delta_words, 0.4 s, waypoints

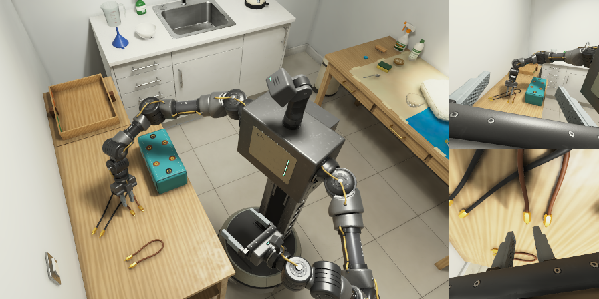R -398 1348 739, 12 91 -40, 62 24 74, 30. L 80 876 416, -69 7 72, 72 19 67, 110. Base. Camera 1428, 3 78 62, 100 -4 0

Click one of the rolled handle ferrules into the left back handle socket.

R right 3 down 9 near 11 tipaway 7 cw 8 tipright 9 L right 0 B500500500
